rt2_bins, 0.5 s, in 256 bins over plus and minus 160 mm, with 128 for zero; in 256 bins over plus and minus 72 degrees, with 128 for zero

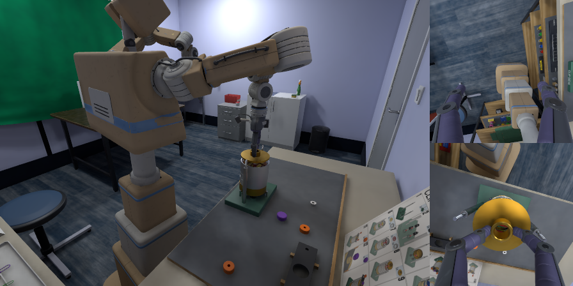R 297 -366 231, 0 0 -100, 91 41 0, 34, tips 0 -25 146, 0 26 146. L 411 148 353, 0 0 -100, 0 -100 0, 126, tips 0 75 146, 0 -74 147. Base. Camera -373 -790 590, 66 64 -38, 69 -72 0

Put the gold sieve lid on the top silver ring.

0 129 128 114 127 128 128 217 128 128 128 128 128 128 128 128 128 128 128 128 0 128 128 128 128 128 128 128 128 128
